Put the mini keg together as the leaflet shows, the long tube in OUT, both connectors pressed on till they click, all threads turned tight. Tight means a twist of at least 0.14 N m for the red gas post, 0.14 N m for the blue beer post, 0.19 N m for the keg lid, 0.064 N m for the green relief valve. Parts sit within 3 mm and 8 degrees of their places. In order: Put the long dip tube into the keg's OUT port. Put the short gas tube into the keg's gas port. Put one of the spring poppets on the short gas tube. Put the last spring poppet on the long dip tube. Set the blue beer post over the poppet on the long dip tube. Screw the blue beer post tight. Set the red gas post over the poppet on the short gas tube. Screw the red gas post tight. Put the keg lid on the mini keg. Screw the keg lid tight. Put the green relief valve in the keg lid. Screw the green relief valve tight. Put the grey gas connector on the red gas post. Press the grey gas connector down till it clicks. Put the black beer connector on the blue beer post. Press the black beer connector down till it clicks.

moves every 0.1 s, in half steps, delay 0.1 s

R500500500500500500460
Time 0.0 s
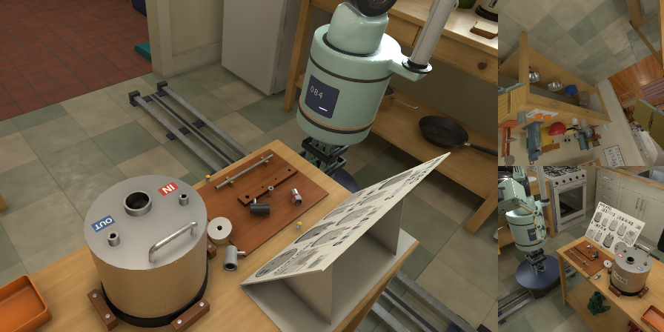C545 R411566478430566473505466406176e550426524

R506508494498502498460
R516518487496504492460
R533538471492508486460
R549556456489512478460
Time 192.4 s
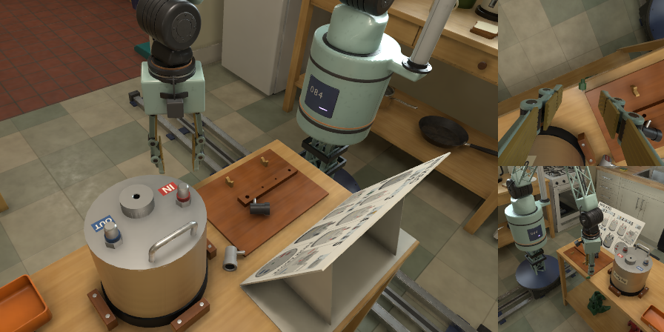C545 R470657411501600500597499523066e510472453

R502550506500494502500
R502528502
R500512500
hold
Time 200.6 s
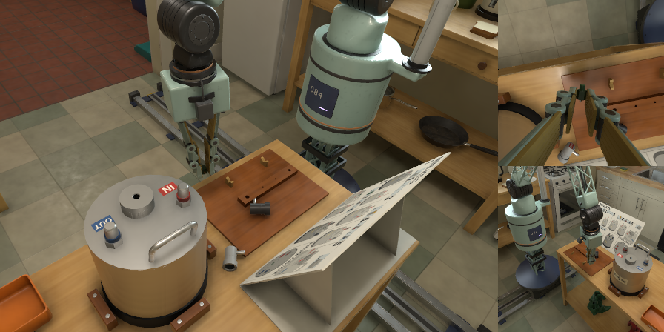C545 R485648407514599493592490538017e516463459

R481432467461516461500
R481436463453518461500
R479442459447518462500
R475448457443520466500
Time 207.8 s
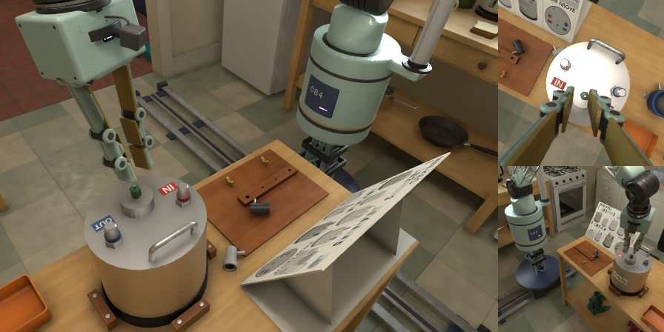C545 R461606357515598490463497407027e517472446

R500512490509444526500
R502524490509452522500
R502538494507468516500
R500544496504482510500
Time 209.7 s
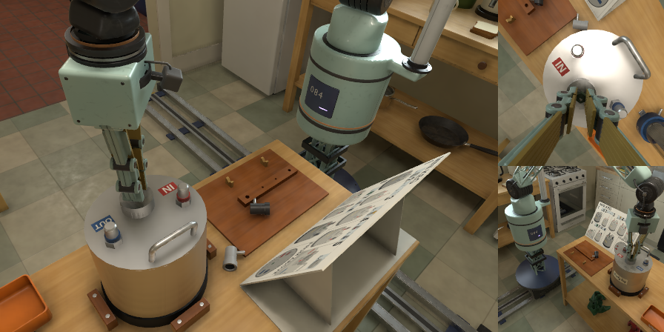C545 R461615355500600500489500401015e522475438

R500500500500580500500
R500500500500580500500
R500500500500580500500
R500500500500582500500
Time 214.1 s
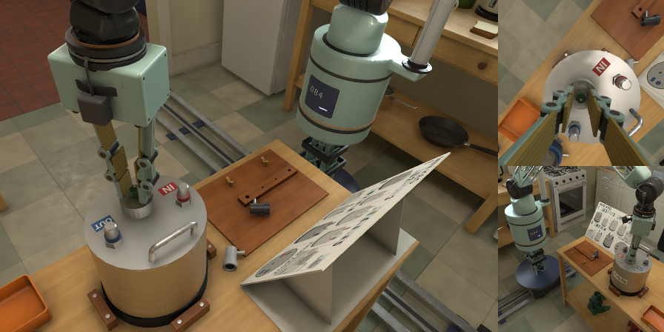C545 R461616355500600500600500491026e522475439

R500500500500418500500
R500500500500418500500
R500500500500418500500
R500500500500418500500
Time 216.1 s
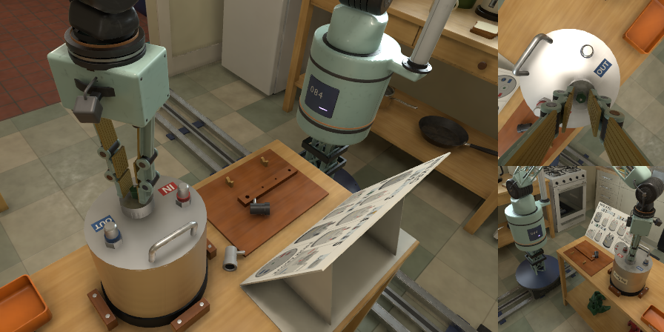C545 R461616355500600500401500512026e522475439

R500500500500418500500
R500500500500418500500
R500500500500418500500
R500500500500418500500
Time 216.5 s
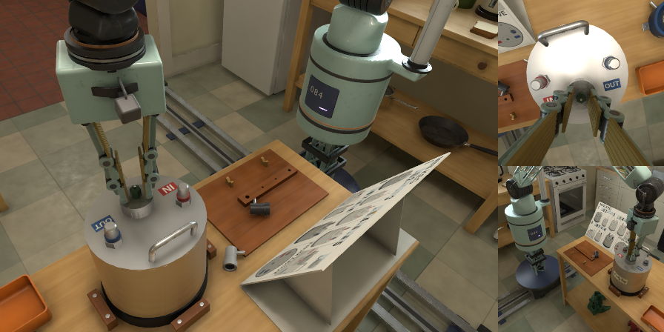C545 R461616355501600500412501453026e522475438

R500500500500418500500
R500500500498418500500
R500500500498418500500
R500500500500418500500
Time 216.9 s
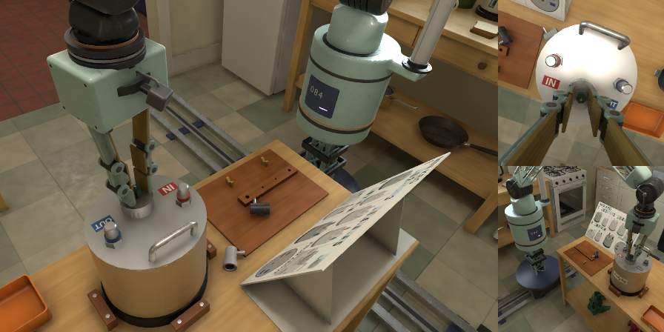C545 R461616355500600500456500410026e522475439

R500500500500418500500
R500500500500434500500
R500498500500466500500
R500500498
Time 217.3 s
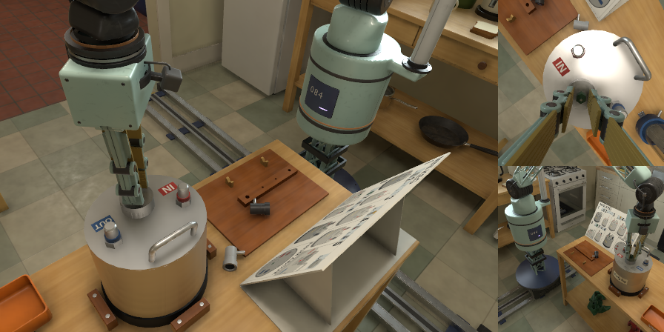C545 R461616355500600500507500400026e522475438

hold
hold
R500500500500500500485
hold
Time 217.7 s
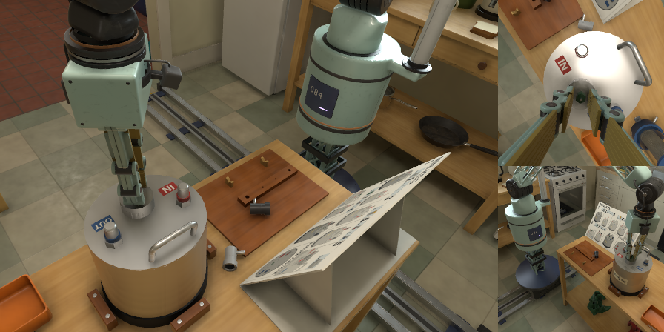C545 R461616355500600500508500400026e522475438

hold
hold
hold
hold
R500500500500516500500
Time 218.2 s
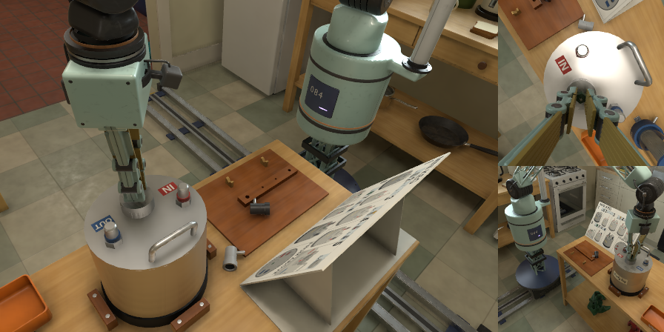C545 R461616355500600500508500400015e522475438

R500500500500548500500
R500500500500574500500
R500500500500582500500
R500500500500582500500
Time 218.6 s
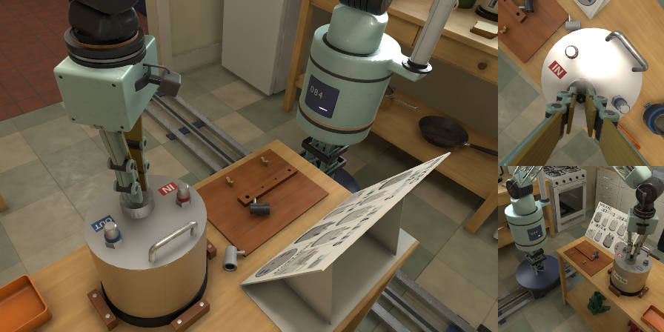C545 R461616355500600500477500403015e522475438

R500500500500582500500
R500500500500582500500
R500500500500582500500
R500500500500582500500
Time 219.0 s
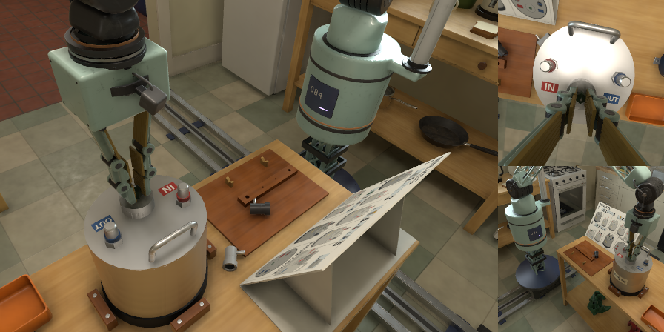C545 R461616355500600500420500440015e522475439

R500500500500582500500
R500500500500582500500
R500500500500582500500
R500500500500582500500
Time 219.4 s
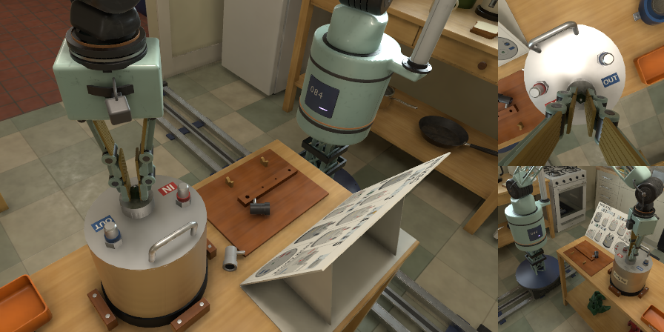C545 R461616355500600500401500490015e522475439

R500500500500582500500
R500500500500582500500
R500500500500582500500
R500500500500582500500
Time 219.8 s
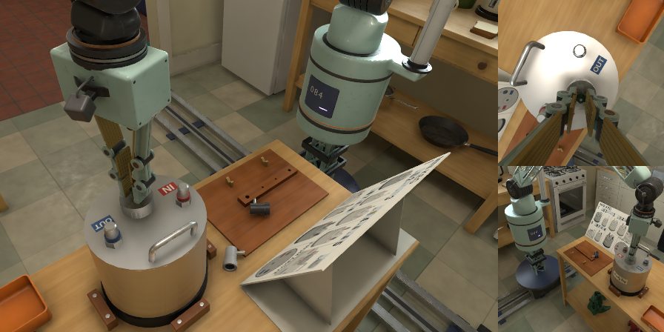C545 R461616355500600500417500556015e522475439

R500500500500584498500
R500500500500582498500
R500500500500582500500
R500500500500582500500
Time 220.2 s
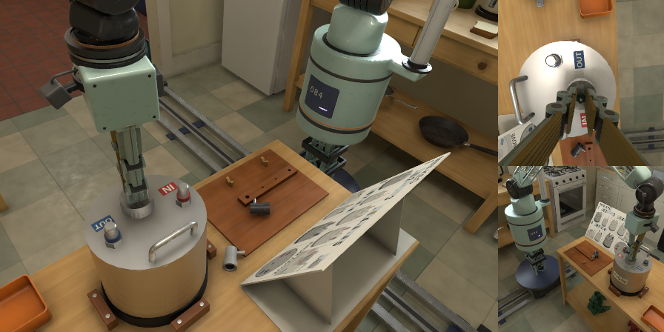C545 R461616355500600500458500591015e522475438

R500500500500582500500
R500500500500582500500
R500500500500582500500
R500500500500582500500
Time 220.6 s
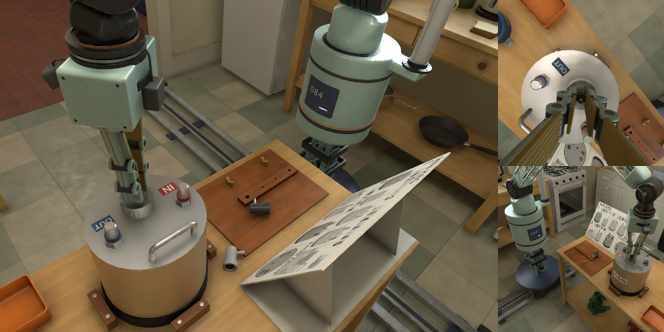C545 R461616355500600500526500596015e522475438

R500500500500582500500
R500500500500582500500
R500500500500582500500
R500500500500582500500
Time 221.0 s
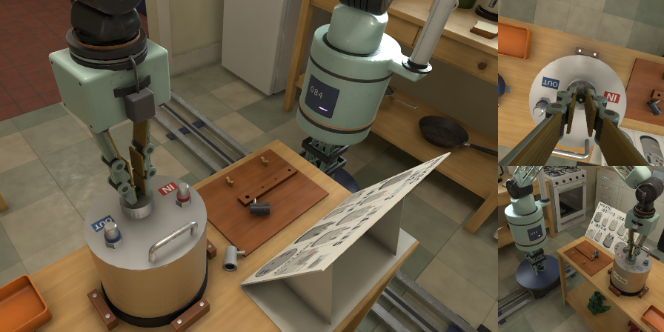C545 R461616355500600500577500563015e522475438

R500500500500582500500
R500500500500582500500
R500500500500584500500
R500500500500582500500
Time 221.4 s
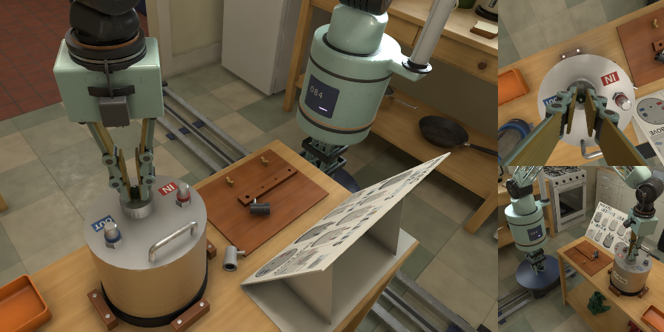C545 R461616355500600500600500506015e522475438

R500500500500582500500
R500500500500560500500
R500500500500528500500
hold
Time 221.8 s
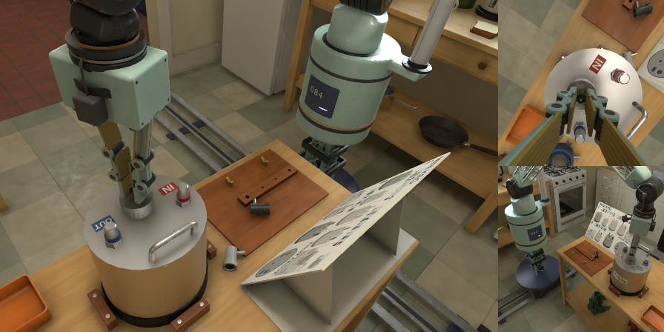C545 R461616355500600500591500458015e522475438

hold
R500500500500500500511
hold
hold
hold
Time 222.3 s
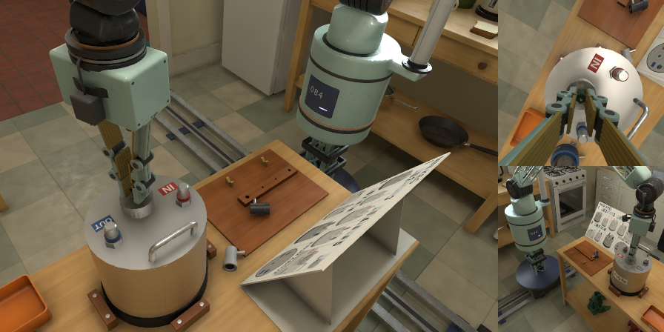C545 R461616355500600500590500457020e522475438

hold
hold
R500500500500492500500
R500500500500462500500
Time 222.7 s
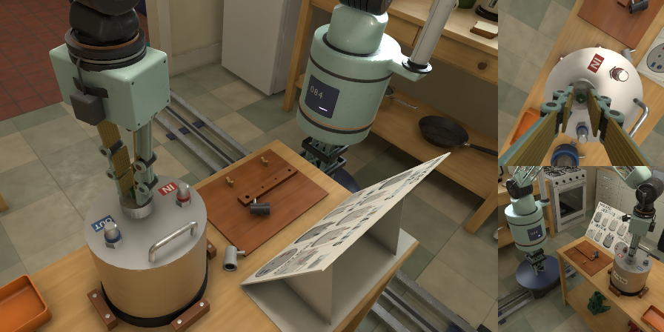C545 R461616355500600500591500459026e522475438

R500500500500432500500
R500500500500418500500
R500500500500416500500
R500500500500418500500
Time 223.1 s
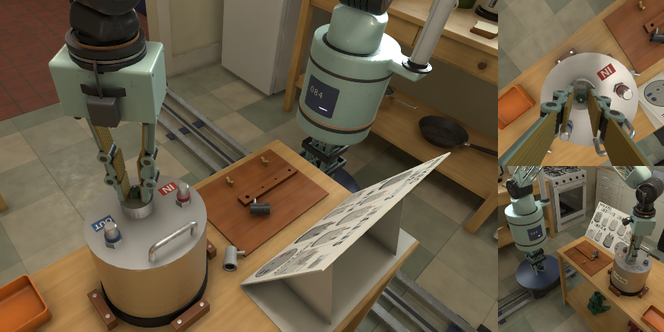C545 R461616355500600500599500513026e522475438

R500500500500418500500
R500500500500418500500
R500500500500418500500
R500500500500418500500
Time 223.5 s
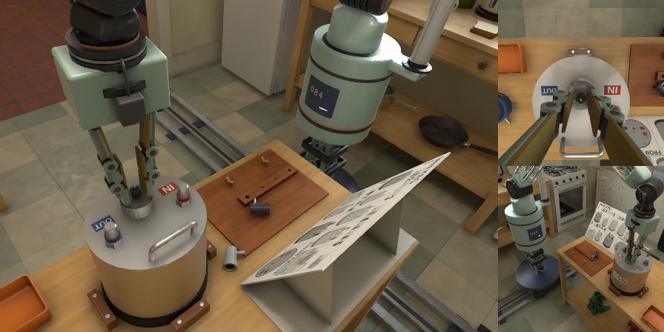C545 R461616355500600500578500562026e522475438

R500500500500418500500
R500500500500418500500
R500500500500418500500
R500500500500418500500
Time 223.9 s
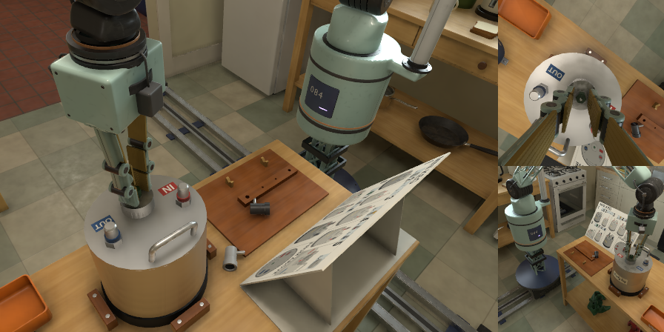C545 R461616355500600500520500598026e522475438

R500500500500418500500
R500500500500418500500
R500500500500418500500
R500500500500418500500
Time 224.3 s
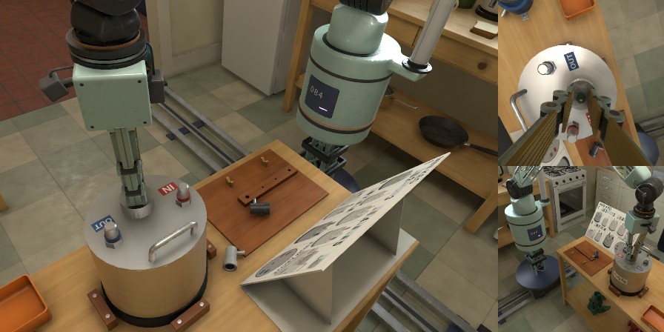C545 R461616355500600500459500591026e522475438

R500500500500418500500
R500500500500418500500
R500500500500418500500
R500500500500418500500
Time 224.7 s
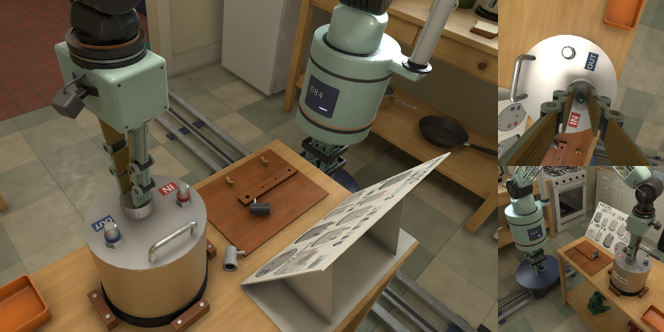C545 R461616355500600500418500557026e522475439

R500500500500418500500
R500500500500418500500
R500500500500418500500
R500500500500418500500
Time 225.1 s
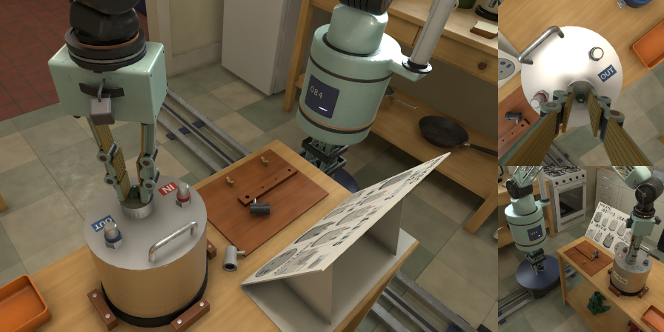C545 R461616355500600500400500491026e522475439

R500500500500418500500
R500500500500418500500
R500500500500418502500
R500500500500418502500
